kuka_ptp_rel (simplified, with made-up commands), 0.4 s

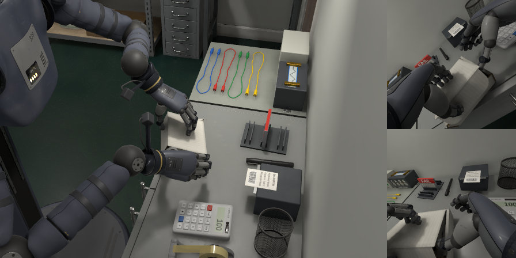R joints 26 39 -50 116 25 -45 88, 501 -29 86, 7 76 -65, 99 -12 -4, 84, tips 17 -3 124, 21 96 125, 4 96 125, -12 97 122, -27 94 107. L joints 44 35 -66 128 20 -90 63, 449 70 92, 5 -1 -100, -98 19 -5, 65, tips 16 -9 124, 21 -89 125, 4 -89 125, -13 -83 122, -27 -84 109. Torso joints 699. Camera 592 -794 883, -8 74 -67, 99 10 0

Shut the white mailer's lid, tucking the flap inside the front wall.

R: PTP_REL {A1 7.83, A2 4.22, A3 -7.93, A4 -4.75, A5 18.57, A6 9.93, A7 -15.60}
R: GRIP(83.6)
R: SET_thumb({thumb_x -3.5, thumb_y -0.1, thumb_z 0.5})
L: PTP_REL {A1 -0.02, A2 -0.08, A3 -0.06, A4 -0.01, A5 -0.10, A6 -0.04, A7 0.04}
L: GRIP(49.6)
L: SET_thumb({thumb_x 0.4, thumb_y -1.7, thumb_z 0.1})
L: SET_index({index_x 0.0, index_y -1.1, index_z 0.5})
